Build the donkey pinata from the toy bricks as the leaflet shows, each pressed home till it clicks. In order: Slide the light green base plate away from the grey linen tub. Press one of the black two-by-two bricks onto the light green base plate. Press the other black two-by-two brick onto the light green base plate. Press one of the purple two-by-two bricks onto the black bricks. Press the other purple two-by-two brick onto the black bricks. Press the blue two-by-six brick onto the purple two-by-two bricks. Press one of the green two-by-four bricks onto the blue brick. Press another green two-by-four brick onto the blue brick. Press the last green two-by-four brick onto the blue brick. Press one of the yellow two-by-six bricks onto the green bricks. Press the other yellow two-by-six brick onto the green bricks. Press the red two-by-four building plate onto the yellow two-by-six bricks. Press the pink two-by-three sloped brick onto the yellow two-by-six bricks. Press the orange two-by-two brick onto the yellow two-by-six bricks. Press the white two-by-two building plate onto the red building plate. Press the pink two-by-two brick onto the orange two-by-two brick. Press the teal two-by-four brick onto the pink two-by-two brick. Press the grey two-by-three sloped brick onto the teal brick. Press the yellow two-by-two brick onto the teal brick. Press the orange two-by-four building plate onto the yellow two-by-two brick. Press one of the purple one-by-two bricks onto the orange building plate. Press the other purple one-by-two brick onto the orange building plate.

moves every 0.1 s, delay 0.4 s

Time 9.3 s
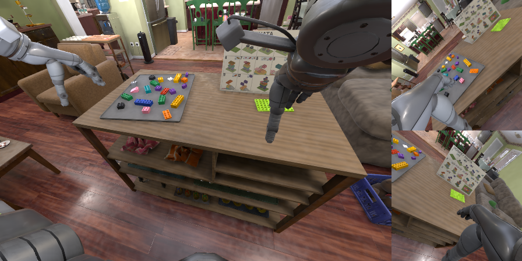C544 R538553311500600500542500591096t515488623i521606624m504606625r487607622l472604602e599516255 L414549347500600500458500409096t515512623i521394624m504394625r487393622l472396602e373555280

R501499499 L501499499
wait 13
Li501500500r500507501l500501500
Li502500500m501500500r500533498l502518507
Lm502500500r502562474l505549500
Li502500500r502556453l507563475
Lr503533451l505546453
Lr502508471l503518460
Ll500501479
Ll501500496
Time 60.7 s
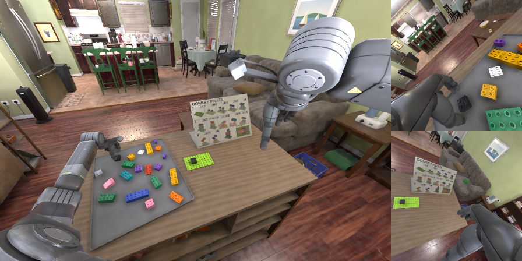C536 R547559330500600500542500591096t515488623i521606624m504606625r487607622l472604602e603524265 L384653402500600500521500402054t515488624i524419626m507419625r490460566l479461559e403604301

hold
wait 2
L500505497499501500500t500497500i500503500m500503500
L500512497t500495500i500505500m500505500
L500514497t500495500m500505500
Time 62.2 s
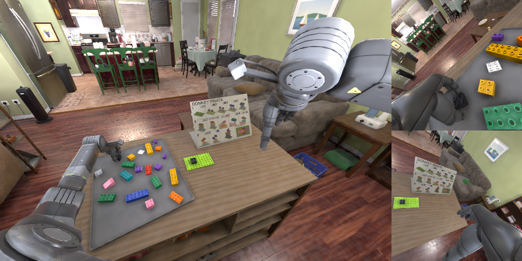C536 R547559330500600500542500591096t515488623i521606624m504606625r487607622l472604602e603524265 L384659401500600499520499402035t515479624i524430626m506429625r490460566l479461559e404605302

L510471498t501487497i499506498m500503498r500499498l500500498
L520466498t502480495i499509497m499505497r500500497
L536469499i499510497m499507497l501500497
L548477499500499500500m499508497r500500497
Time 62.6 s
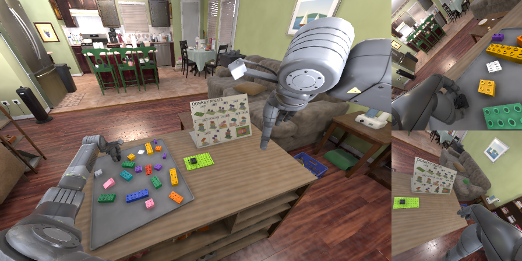C536 R547559330500600500543500591096t515488623i521606624m504606625r487607622l472604602e603524265 L384658401500600499520499402029t515478625i524435626m507434626r490460566l479461559e404605301

L557488498i498511497r500500497l501499497
L559494498500498500500
L559498499r500500497l500500498
L558499499500498500500l500500498
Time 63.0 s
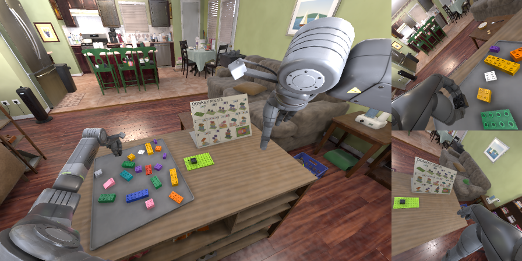C536 R547559330500600500542500591096t515488623i521606624m504606625r487607622l472604602e603524265 L391646401500600500520500402027t515476624i524435626m506434625r490460563l479461557e402605300

L558500499
L559499498500499500500r500499498l500499498
L558499498500499500500
L558499498500498500500
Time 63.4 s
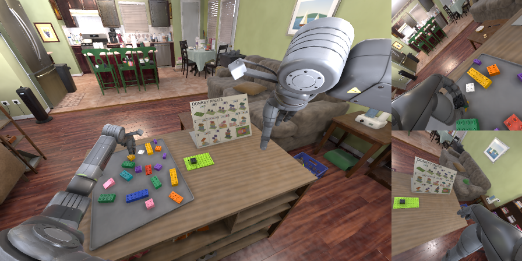C536 R547559330500600500542500591096t515488623i521606624m504606625r487607622l472604602e603524265 L413644401500600500522500403027t515476624i524435626m506434625r490460560l479460554e408610301

L558499498r499499499l500499499
L558499499500499499500
L558499499500499499500
L559499498500498500500r500499499l500499499
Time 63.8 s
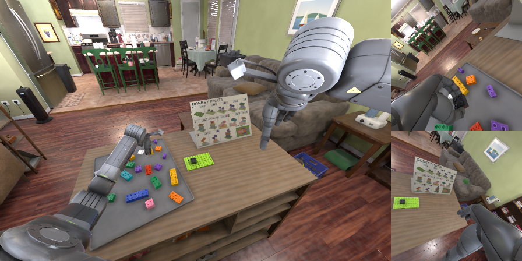C536 R547559330500600500543500591096t515488623i521606624m504606625r487607622l472604602e603524265 L435644401500600500524500403027t515476624i524435626m506434625r491459558l479460552e419614304

L558499498
L559499498501498500500
L558499499
L558499498500499500500e539493510
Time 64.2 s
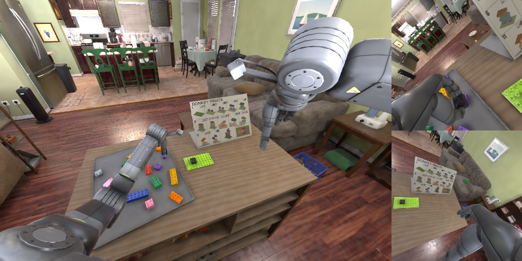C536 R547559330500600500543500591096t515488623i521606624m504606625r487607622l472604602e603524265 L458644401500600499526499404027t515476624i524435626m506434625r490459557l478459551e432617308

L557500498500499500500e539491510
L557501498500498500500e540489508
L553505498
L546508499
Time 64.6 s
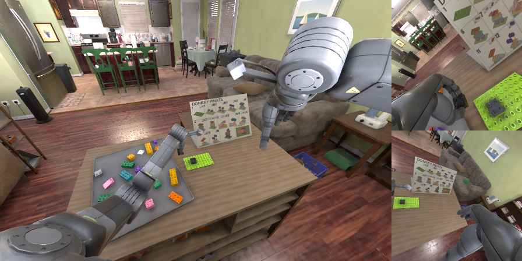C536 R546559330500600500543500591096t515488623i521606624m504606625r487607622l472604602e602524265 L480644401500600500529500404027t515476624i524435626m506434625r490458556l478458551e447617312

L531513498
L517514498
L506510499
hold
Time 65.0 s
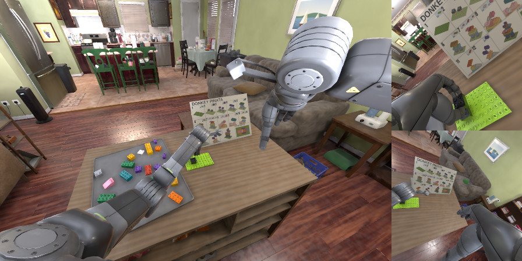C536 R546559330500600500543500591096t515488623i521606624m504606625r487607622l472604602e602524265 L502645401500600500531500405027t515476624i524435626m506434625r490458556l478458551e463613315

hold
hold
hold
hold
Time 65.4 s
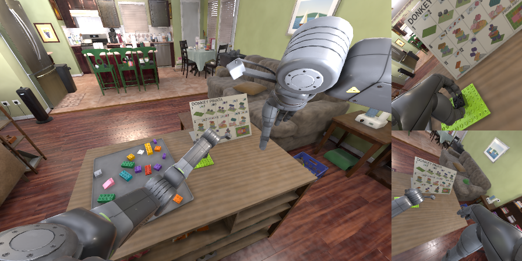C536 R546559330500600500542500591096t515488623i521606624m504606625r487607622l472604602e602524265 L511651401500600500531500405027t515476624i524435626m506434625r490458556l478458551e469611315

Lt501483496r500499500
L499499499
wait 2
L499498499
hold
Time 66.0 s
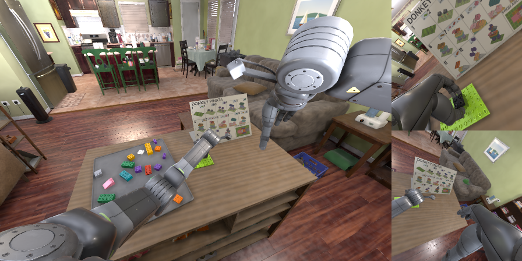C536 R546559330500600500542500591096t515488623i521606624m504606625r487607622l472604602e602524265 L511651401500600500531500405027t515476624i524435626m506434625r490458556l478458551e470611315

hold
L500500500500498500500
L500500500500496500500
L500501501500495500500
L499502501501496500500
L499505500501497500500
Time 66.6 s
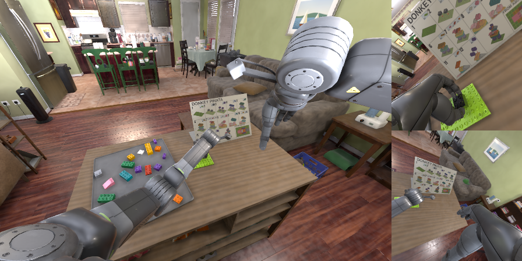C536 R546559330500600500543500591096t515488623i521606624m504606625r487607622l472604602e602524265 L511651401500600500530500405027t514476624i524436626m506434625r490457556l478458551e469611315

L499509499
L500513499
L500513499
L500509499
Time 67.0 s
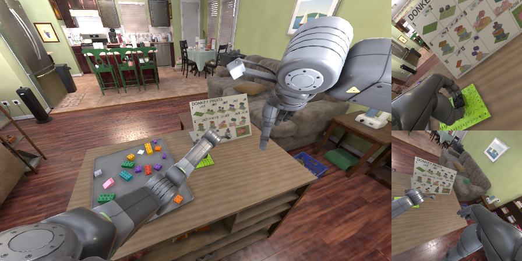C536 R546559330500600500543500591096t515488623i521606624m504606625r487607622l472604602e602524265 L511652402500600500536500407027t514476624i524436626m506434625r490457556l478458551e471610315

L500504499
hold
hold
L500501499t502479495i499512497m500509497
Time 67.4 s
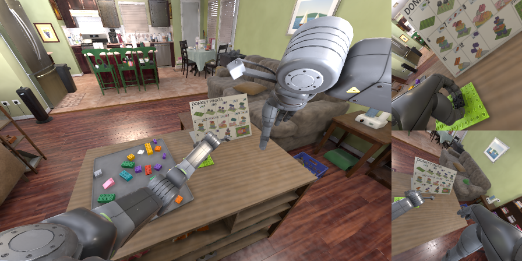C536 R546559330500600500542500591096t515488623i521606624m504606625r487607622l472604602e602524265 L511656402500600500537500407027t514476624i524436626m506434625r490457556l478458551e471611315

L500503499t503475493i498514496m500511496
L500505499t503474492i498514495
L500507499
L499507499
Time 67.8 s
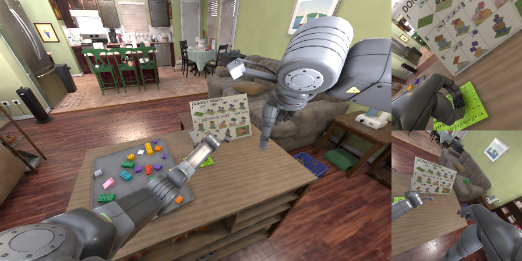C536 R546559330500600500542500591096t515488623i521606624m504606625r487607622l472604602e602524265 L511658402500600501537500407027t514476624i524436626m506434625r490457556l478458551e472611315

L499507499
hold
hold
L499504498
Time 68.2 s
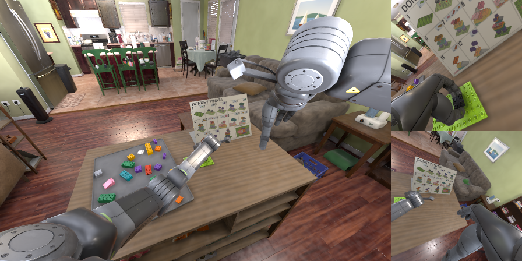C536 R546559330500600500542500591096t515488623i521606624m504606625r487607622l472604602e602524266 L511659403500600501537501407026t514476624i524436625m506435625r490457556l478458551e472611315

L499502498
L499501498
L499500498
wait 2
L499499498t503480495i498511497m500508497
